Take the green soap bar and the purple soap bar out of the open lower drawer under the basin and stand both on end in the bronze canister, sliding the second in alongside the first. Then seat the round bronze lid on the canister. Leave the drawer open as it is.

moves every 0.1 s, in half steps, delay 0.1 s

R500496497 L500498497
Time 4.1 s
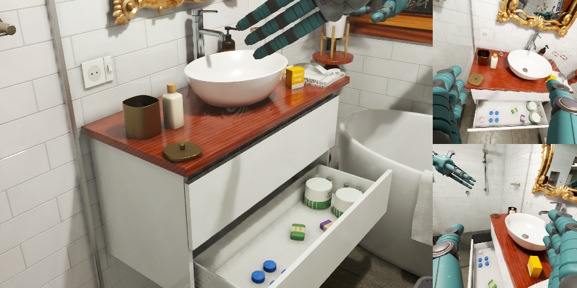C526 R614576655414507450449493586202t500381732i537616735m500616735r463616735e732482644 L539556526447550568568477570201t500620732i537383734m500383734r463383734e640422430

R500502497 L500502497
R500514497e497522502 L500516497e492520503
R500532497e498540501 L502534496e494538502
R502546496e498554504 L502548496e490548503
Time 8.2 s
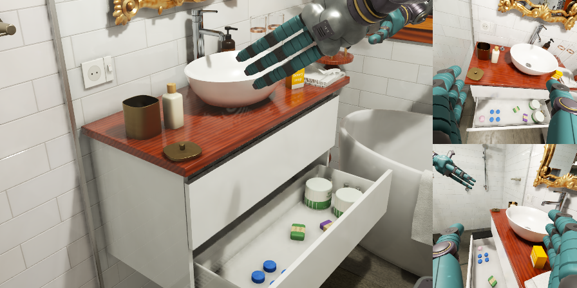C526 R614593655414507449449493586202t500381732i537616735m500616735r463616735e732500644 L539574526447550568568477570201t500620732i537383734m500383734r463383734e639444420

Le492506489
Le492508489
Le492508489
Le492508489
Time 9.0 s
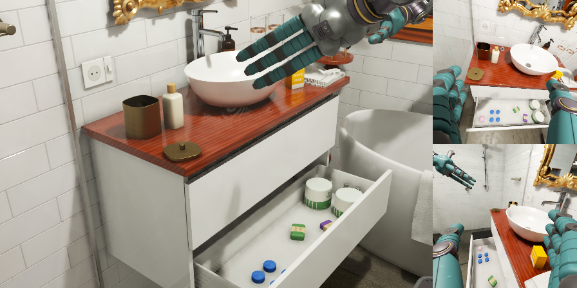C526 R614593655414508449449493586202t500382732i537615735m500615735r463615735e732500644 L539574526447550568568477570201t500620732i537383734m500383734r463383734e637447412

R502528476497508482500t500509499i500489499m500489499r500489499 L501502502495506496500
R499538466495510476500t500507499i500489499m500489499r500489499 L504504505492508496500
R500550460495510471500t500506500i500489500m500489500r500489500 L503506508489512496500
R499560456495512466500t500507500i500488500m500488500r500488500 L500510507488514494500
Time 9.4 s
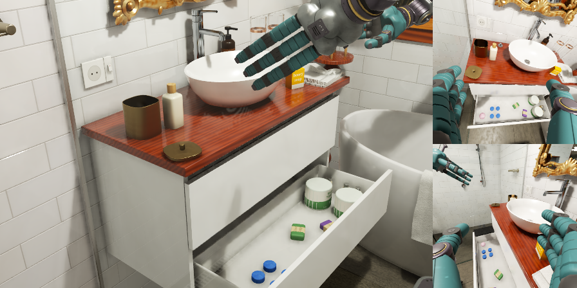C526 R613600651413516454453502588175t500395732i537598734m500598734r463598734e732496642 L539575527452554569571478567201t500620732i537383734m500383734r463383734e635449409

R498562454495512464500t500507500i500487500m500487500r500487500 L499510506488514494500
R497562452494512462500t500508500i500488500m500488500r500488500 L499510506488512494500
R497560452494512462500t500509499i500488500m500488500r500488500 L500510507487514492500
R498564454494512462500t500509499i500487500m500487500r500487500 L500510510487514492500e431600429
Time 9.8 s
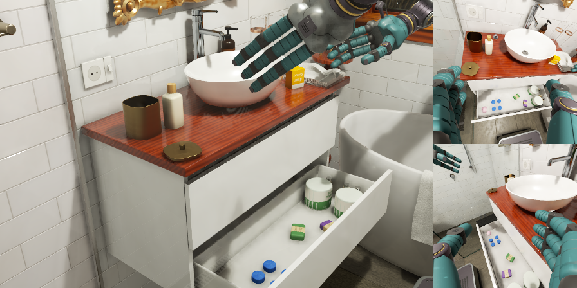C526 R613615642415534460464517592151t500404732i537583734m500583734r463583734e728489638 L539578529461562568576481562201t500620732i537383734m500383734r463383734e627462395

R494480499503496508500t500510500i500488500m500488500r500488500 L490506487497498500500
Rt500511500i500495500m500495500r500495500
Rt500512500i500496500m500496500r500496500
R495494494t500512500 L499498496500500500500
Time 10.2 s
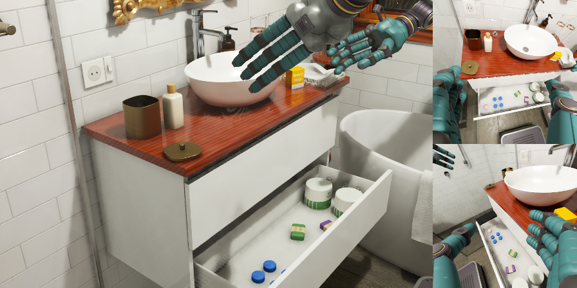C526 R613617641416538462467519592127t500415732i537570734m500570734r463570734e728487637 L539578530462564567577482561201t500619732i537383735m500383735r463383735e625463393

Rt500511500m500498500r500498500
Rt500503500i500497500m500497500r500497500
Rt500508500i500494500m500494500r500494500
Rt500503500i500501500m500500501r500500501 L502496496
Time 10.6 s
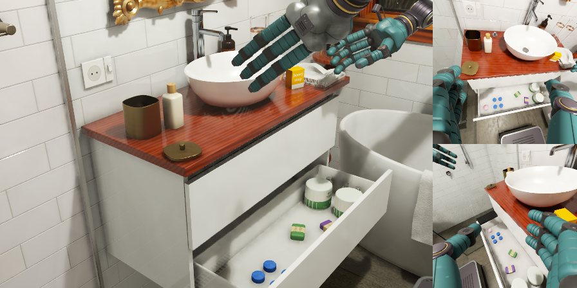C526 R612616640416537461466519592113t500426732i537568734m500568734r463568734e727488637 L539579530462564567577482561201t500619732i537383735m500383735r463383735e625463394

Ri500502500m500502500r500502500
L500496497498500501500
L498494497496500501500
L495492496492502503500
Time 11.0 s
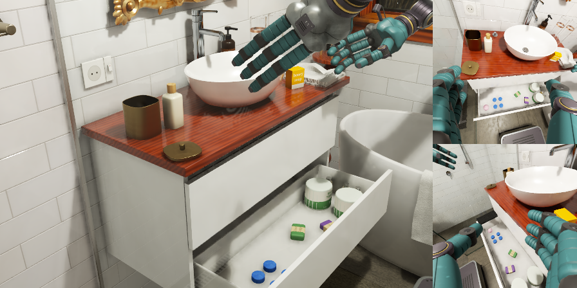C526 R612616640416537461466519592110t500429732i537567734m500567735r463567735e727488637 L539579529461564566577483561201t500619732i537383735m500383735r463383735e626462394

L495492496491502504500e501480527
L493490498489500506500e505470539
L493490498488500504500e507466545
L493490498485502504500e507466550
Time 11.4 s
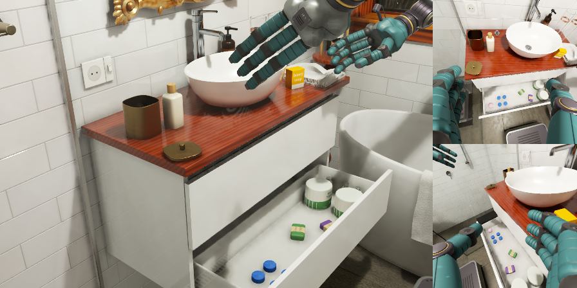C526 R612616640416537461466519592110t500429732i537567734m500568734r463568734e727488637 L537578529460567563578489562201t500619732i537383735m500383735r463383735e626459398

L494490499484504505500e508464554
L494490502482504506500e509464558
L495490504482504506500e508462564
L499494506479504506500
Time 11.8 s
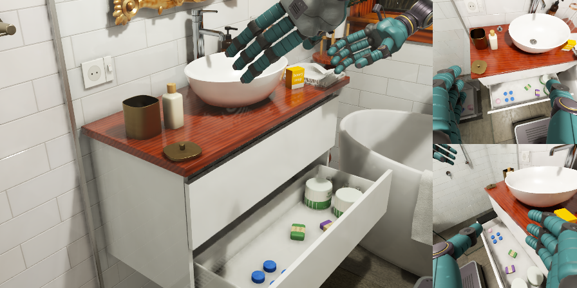C526 R612616640416537461466519592110t500429732i537567734m500568734r463568734e727488637 L535577529459573555580499560201t500619732i537383735m500383735r463383735e629453407

L502492509479504506500
L507494512478506504500e512464579
L509498516477508503500e512464586
L512502519477508503500e510466590
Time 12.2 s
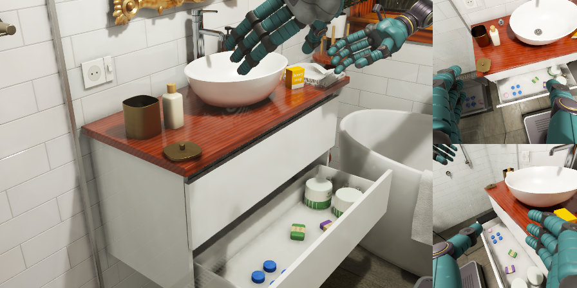C526 R612616640416537461466519592110t500429732i537567734m500568734r463568734e727488637 L535576531459579545582511557201t500619732i537383735m500383735r463383735e631446420

L517502522478508501500
L521506521478510501500
L525510523479510499500e511478594
L531514527479512496500e507482592
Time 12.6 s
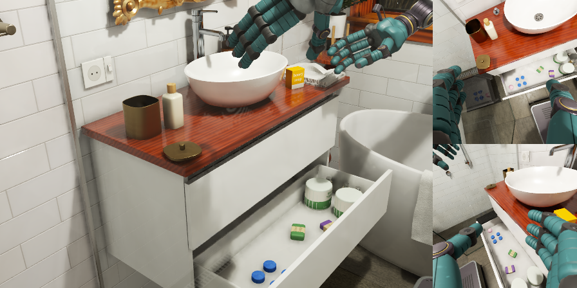C526 R612616640416537461466519592110t500429732i537567734m500568734r463568734e727488637 L537578535460585534585520548201t500619732i537383735m500383735r463383735e634440438

L532520529479512496500e504486592
L535522529481512494500e504492592
L537526529481512494500
L537526529482512493500
